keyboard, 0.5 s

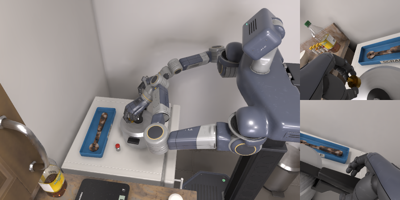R -39 890 984, -24 92 -31, -95 -17 26, 44, tips 15 17 125, 23 76 125, 7 76 125, -10 41 65, -21 39 60. L -107 851 769, -15 99 -7, 89 17 43, 20, tips 15 -29 124, 25 -65 126, 6 -62 125, -10 -42 56, -22 -42 51. Base. Camera 1894, -1 68 73, 100 2 0

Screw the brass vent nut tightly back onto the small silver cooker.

L> d12 f4 w18 i2 q20 l3 x15
